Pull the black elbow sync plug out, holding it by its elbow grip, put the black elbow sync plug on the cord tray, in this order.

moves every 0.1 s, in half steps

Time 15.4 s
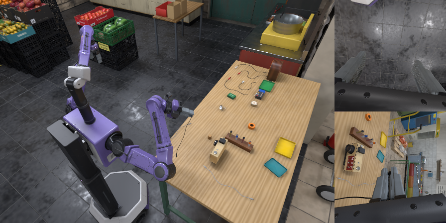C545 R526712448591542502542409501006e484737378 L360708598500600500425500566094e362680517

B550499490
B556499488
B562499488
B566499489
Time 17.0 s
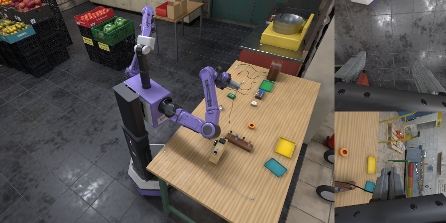C545 R602712501590542488542409495006e549737438 L460708674500600500435500576094e450680593

B538500491
B530500494
B523500495
B514500497
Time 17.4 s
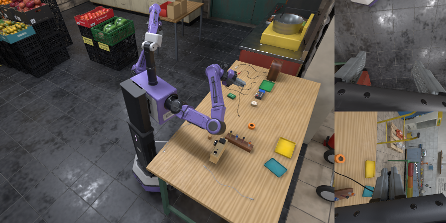C545 R611712506589543487542409494006e558737444 L472708681500600500437500578094e461680602

B506500498
hold
hold
hold
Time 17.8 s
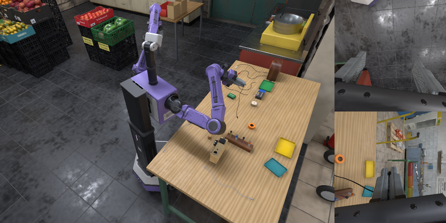C545 R610712505590542486542409494006e559737445 L472708681500600500437500578094e463680603

hold
hold
hold
hold
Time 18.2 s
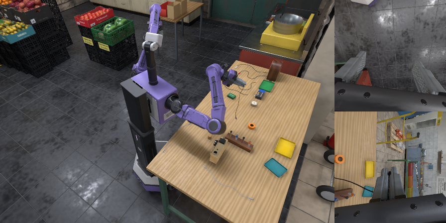C545 R611712506590542486542409494006e559737445 L472708682500600500437500578094e463680603

hold
hold
hold
hold
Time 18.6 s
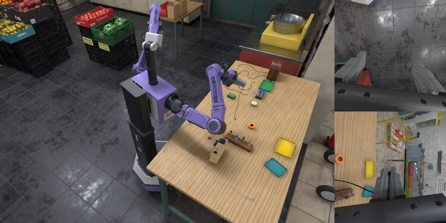C545 R611712506590542486542409494006e559737445 L472708682500600500437500578094e463680603

hold
hold
hold
hold
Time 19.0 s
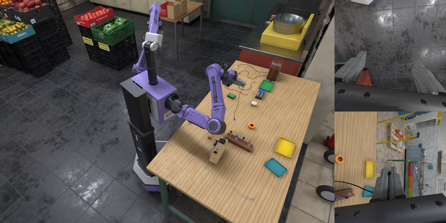C545 R611712506590542486542409494006e559737445 L472708682500600500437500578094e463680603

R504500479503504507500
R510500455506510515500
R519504425508516525500
R528514409510520530500
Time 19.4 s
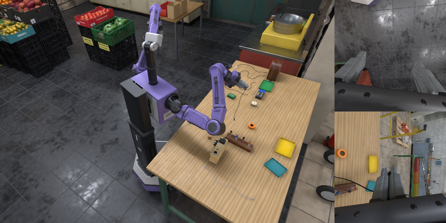C545 R613712497584552483550414488006e558738444 L472708682500600500437500578094e463680603

R540536412512522534500
R550558428512522534500
R560576445511522537500
R563586459511522537500
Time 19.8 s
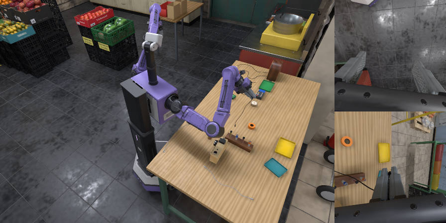C545 R622723484567570477565429474006e556741442 L472708681500600500437500578094e463680603

R562588466512522536500
R561588469512522534500
R555580471509520529500
R550574475507516523500
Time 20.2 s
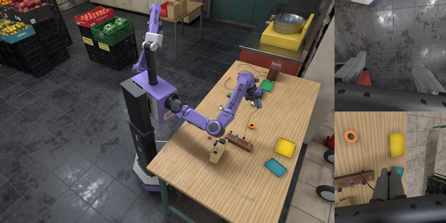C545 R633738478548584475574446460006e558741444 L472708682500600500437500578094e463680603

R552578474505510513500
R559586470
R564594467
R568596466
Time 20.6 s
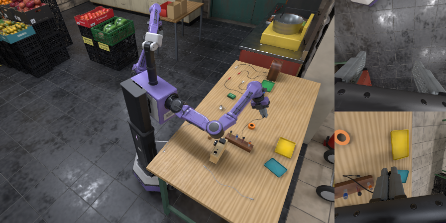C545 R643754472542587474575450456006e558743444 L472708682500600500437500578094e463680603

R568596466
R568596466
R568594466
R571594467
